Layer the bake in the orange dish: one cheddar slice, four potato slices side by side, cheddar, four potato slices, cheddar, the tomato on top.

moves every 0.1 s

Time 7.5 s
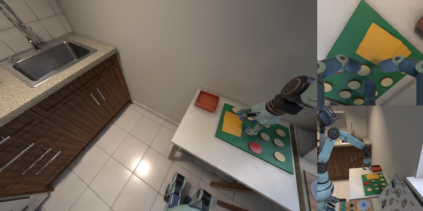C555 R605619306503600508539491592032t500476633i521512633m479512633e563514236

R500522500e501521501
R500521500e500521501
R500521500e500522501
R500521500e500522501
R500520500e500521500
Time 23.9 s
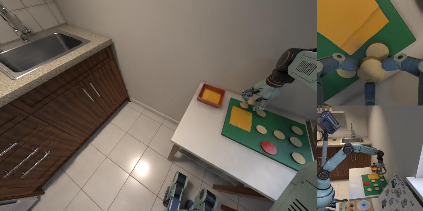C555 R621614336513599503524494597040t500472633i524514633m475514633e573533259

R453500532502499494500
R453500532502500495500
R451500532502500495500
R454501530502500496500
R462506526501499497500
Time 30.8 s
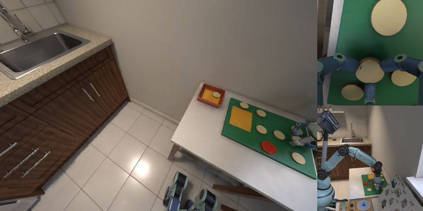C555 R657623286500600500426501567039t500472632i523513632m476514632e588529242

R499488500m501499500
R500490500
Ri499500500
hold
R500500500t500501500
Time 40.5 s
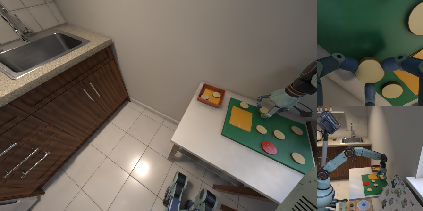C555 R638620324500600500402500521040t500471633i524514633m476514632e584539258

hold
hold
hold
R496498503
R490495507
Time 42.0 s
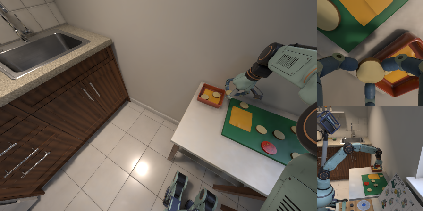C555 R597614351495598517403491522040t500471633i524514633m476514633e568534262

R455500529506501502500
R458502527505501502500
R466507522503500501500
R476512517502500501500
R488514508
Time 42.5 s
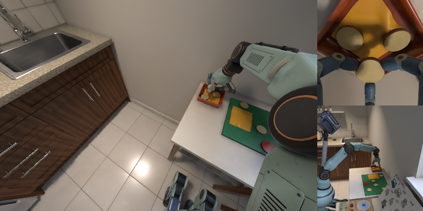C555 R578616363493597524403488522040t500471633i524514633m476514633e562536267

R496515502
R500513500
R501511500
hold
R500502500
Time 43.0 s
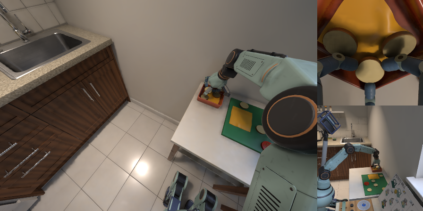C555 R576623365492597524403487522040t500471633i524514633m476514633e562538268

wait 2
Rt500501500i499500500m501500500
Rt500499500i501501500m499501500
Rt500497500i503502500m497502500
hold
Rm498501499
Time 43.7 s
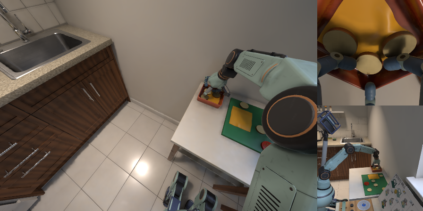C555 R576623365492597524403487522046t500468633i527516633m473516633e562538268

hold
hold
hold
R500497500
R500491500
R500482499501500499500
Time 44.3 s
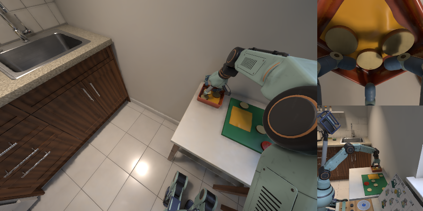C555 R576621365493597524403487522047t500468633i527516633m473516632e562538268

R501472499503500499500
R510469492506501498500
R525476481509504496500
R538486471512507494500
R546494465514511493500
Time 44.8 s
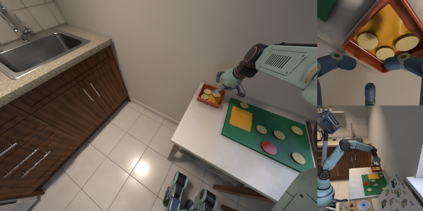C555 R588609356502592540404490528047t500468633i527516633m473516632e562526255

R550499463514515492500
R550500463514517492500
R548501464513518494500
R550501462511519495500
R550500464508519497500
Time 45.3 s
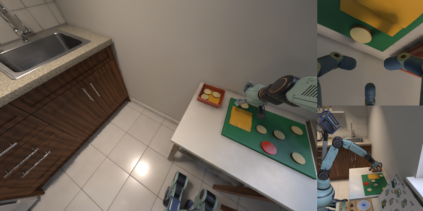C555 R616609336528579555417490555047t500468633i527516633m473516632e562515238

R551500464504520500500
R551501465499519504500
R553500465495519507500
R553500465491518511500
R552500466487517514500
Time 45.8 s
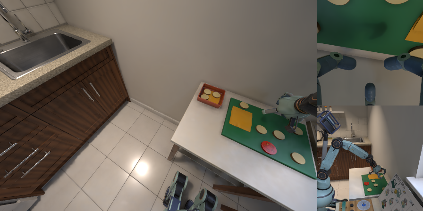C555 R644609317534586539442486580047t500468633i527516633m473516632e567516236

R552502467484516517500
R549507470482514519500
R544513473482512519500
R536520478484510518500
R524521484488507514500
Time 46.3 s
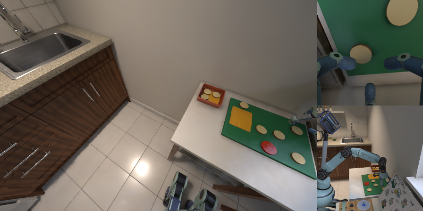C555 R665614303509599508464496593047t500468633i527516633m473516632e591534246

R514517491492504509500
R507511495496502505500
hold
hold
hold
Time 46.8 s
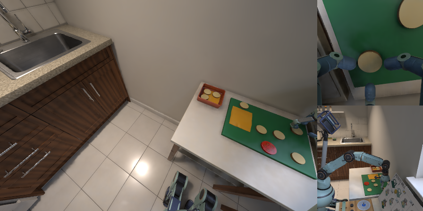C555 R668619300500600500467500595047t500468633i527516633m473516632e599544249

hold
R500506500
R500511500
R500514500
R499513500
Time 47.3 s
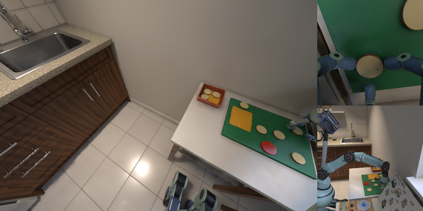C555 R668624299500600500467500594047t500468633i527516633m473516632e599544250

R499511500
R500508500
R500505500499500501500
hold
R501501500500500500500i501500500
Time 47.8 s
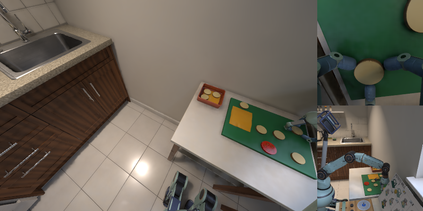C555 R668626300499600499467500594047t500468633i527516632m473516632e600546250

hold
Rt500503499i498498500m503498500
Rt500501500i497498499m503498499
Rt500503499i495497498m504497498
R500500500m504498499
Rm503498499
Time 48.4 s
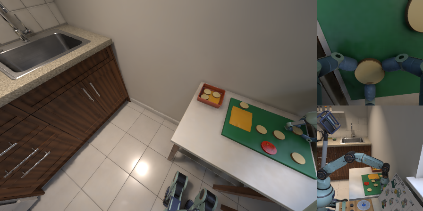C555 R668626300500600500467500594042t500470632i525514631m475514631e600545250

Rt500504499i495498499m505497499
hold
R500498500i496498499
R500497500i497498499
R500494500t500502500i498498500m502499500
R500491500i498499500
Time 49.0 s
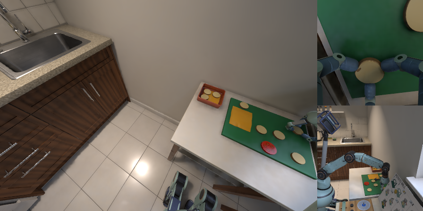C555 R668625300500600500467500594039t500472632i523513632m477514632e599545250

R500489500i498499500
R500488500
R500489500t500501500i498499500m501499500
R500490500
R500494500i499499499
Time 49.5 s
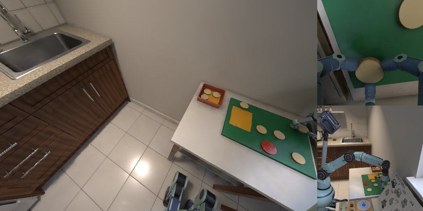C555 R668620300500600500467500594040t500472633i524514633m476514633e599544249

Ri499499499
hold
hold
R495498503
R489495506
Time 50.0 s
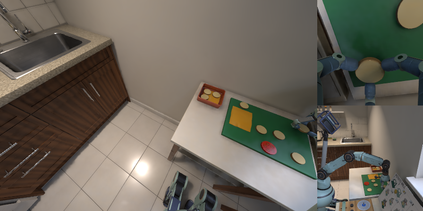C555 R667618300500600500467500594040t500471633i524514633m476514633e598543249

R479491512499500499500
R470489517498500499500
R461492521497501499500
R456496524496501499500
R454498525496501499500
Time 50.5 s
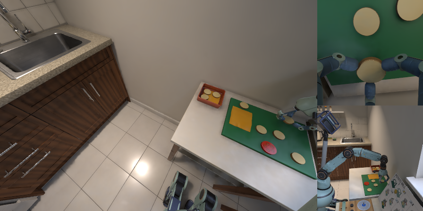C555 R650614309502600495468505595040t500471633i524514633m476514633e588537253

R454499526496501499500
R453500526495501499500
R452500526495501499500
R452500527495501499500
R451500527495501499500
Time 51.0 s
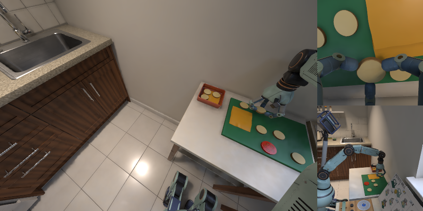C555 R625614323505599486470514594040t500471633i524514633m476514633e577536259

R452501527495501499500
R452500526496501499500
R452500526496501499500
R452500526496501500500
R453501526496500500500
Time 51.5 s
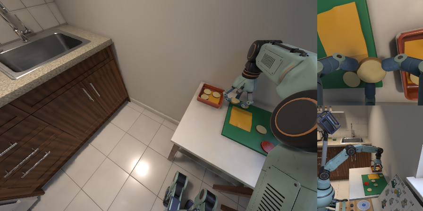C555 R599614337507597478472523593040t500471633i524514633m476514633e567542270

R456503524497500500500
R463507520
R474512514499500500500
R486515508
R496515503
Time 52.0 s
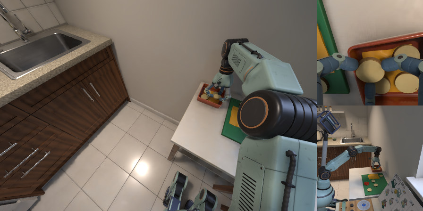C555 R582618346507596474472527592040t500471633i524514633m476514633e560550278

R500514500
R500511499
R500506500
hold
hold
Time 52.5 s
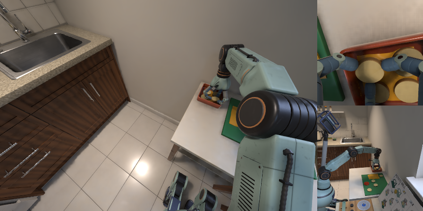C555 R582623346507596475472526592040t500471633i524514633m476514633e560551278

hold
Rt500501499i499500499
Rt500499500i501501500m499500500
Rt500497499i503502500m497502499
Rt500497500i503502500
Rm498501499
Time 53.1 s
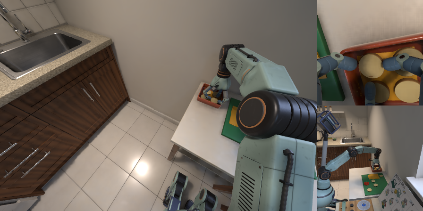C555 R582623346507596475472526592044t500469633i526515633m474515633e560550278

hold
hold
hold
R500496500
R500490500
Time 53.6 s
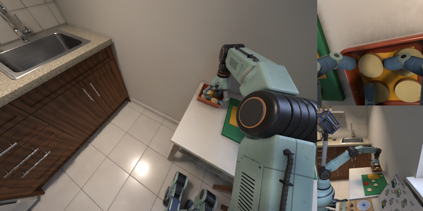C555 R582622346507596475472526592047t500468633i527516633m473516632e560550278

R501481499504501500500
R502470497511501501500
R506468488518503500500
R511479475523508498500
R514488467525512498500
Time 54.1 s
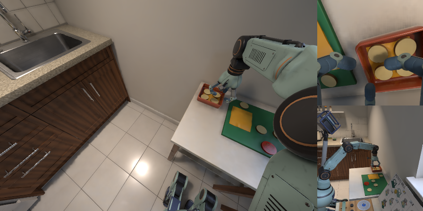C555 R585610342507600498479503598047t500468633i527516633m473516632e560529260

R516493462525516499500
R518498459523522500500
R519502459515526502500
R519505460505528506500
R519510463495526509500
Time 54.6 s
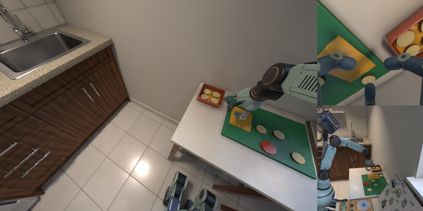C555 R594609321512596527520471594047t500468633i527516633m473516632e557512232

R518515465489525510500
R515515473489519508500
R510513482490512506500
R505508490493505504500
R502504497
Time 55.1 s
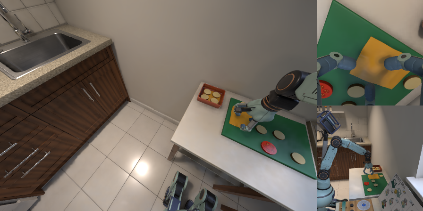C555 R601616308505600509549490586047t500468633i527516633m473516632e561514235

hold
hold
R501505499t500504500i496497500m504498500
R502510498
R502514497i496497500
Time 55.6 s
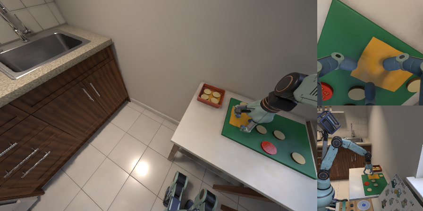C555 R601618308504600507550492586042t500471633i525514633m475514632e561514236

R503516497499499500500t500505500i496498500m504498501
R502515498t500504499i497499499m502499499
R501512499t500503500i498499500m502499500
R500509499t500501499i497499499m502498499
R500508499t500498500i500500501m500500501
